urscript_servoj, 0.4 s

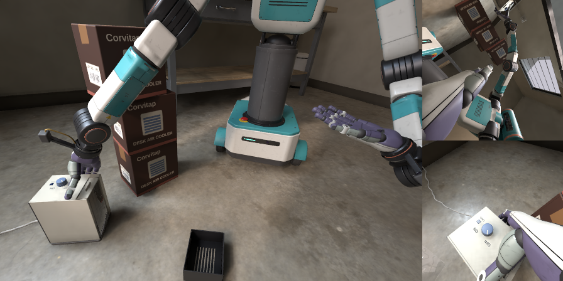R joints 83 6 131 42 63 22 -68, 596 -509 153, 54 -4 -84, -67 -63 -40, 93, tips 15 -34 107, 21 127 103, 4 128 107, -13 128 103, -31 121 81. L joints 25 31 -20 69 151 -111 77, 420 187 456, 4 -35 93, 33 89 32, 27, tips 56 -104 74, 27 -141 92, 5 -150 97, -17 -142 92, -40 -121 80. Torso joints 9. Camera 919 -44 575, -85 -19 -49, -24 97 5
servoj([1.4530, 0.1043, 2.2778, 0.7263, 1.0910, 0.3793, -1.1809]) # right
rq_move(0) # right
set_thumb([0.015, -0.034, 0.107]) # right
set_index([0.021, 0.127, 0.103]) # right
set_middle([0.004, 0.128, 0.107]) # right
set_ring([-0.013, 0.128, 0.103]) # right
set_little([-0.031, 0.121, 0.081]) # right
servoj([0.4406, 0.5396, -0.3506, 1.2058, 2.6293, -1.9292, 1.3415]) # left
rq_move(182) # left
set_thumb([0.056, -0.104, 0.074]) # left
set_index([0.027, -0.141, 0.092]) # left
set_middle([0.005, -0.150, 0.097]) # left
set_ring([-0.017, -0.142, 0.092]) # left
set_little([-0.040, -0.121, 0.080]) # left
set_torso([0.009])

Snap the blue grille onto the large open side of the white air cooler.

servoj([1.4308, 0.0920, 2.2396, 0.7197, 1.0964, 0.3740, -1.0809]) # right
set_thumb([0.015, -0.031, 0.109]) # right
set_index([0.021, 0.124, 0.104]) # right
set_middle([0.004, 0.126, 0.107]) # right
set_ring([-0.013, 0.125, 0.106]) # right
set_little([-0.030, 0.118, 0.084]) # right
set_thumb([0.055, -0.104, 0.074]) # left
set_middle([0.005, -0.149, 0.098]) # left
set_little([-0.040, -0.120, 0.080]) # left
